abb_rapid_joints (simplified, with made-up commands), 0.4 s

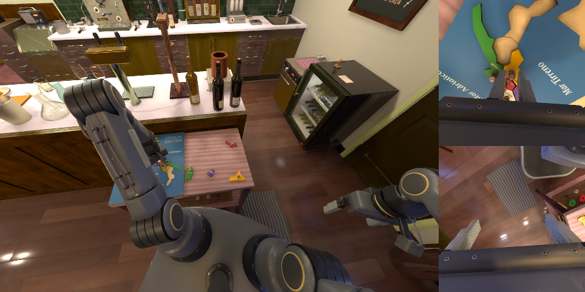R joints -5 -21 -16 127 -27 72 -2, 236 -330 287, 0 0 -100, 0 100 0, 110. L joints 25 35 -21 110 -7 24 26, 338 446 38, 0 0 -100, -88 47 0, 19. Torso joints 494. Base. Camera 42 21 766, 56 16 -81, 28 -96 0
T_ROB_R: MoveAbsJ [-5.5,-21.3,-16.1,126.5,-26.9,72.4,-1.8], v10, fine, tool0;
T_ROB_R: g_MoveTo 110.0;
T_ROB_L: MoveAbsJ [25.1,34.6,-21.3,110.0,-6.9,24.2,26.4], v10, fine, tool0;
T_ROB_L: g_MoveTo 19.1;
Set_torso [494.2];
Set_base [0.0,0.0,0.0];

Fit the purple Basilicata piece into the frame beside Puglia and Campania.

T_ROB_L: MoveAbsJ [19.7,29.9,-22.3,113.6,-10.4,26.2,25.7], v100, fine, tool0;
T_ROB_L: g_MoveTo 27.1;
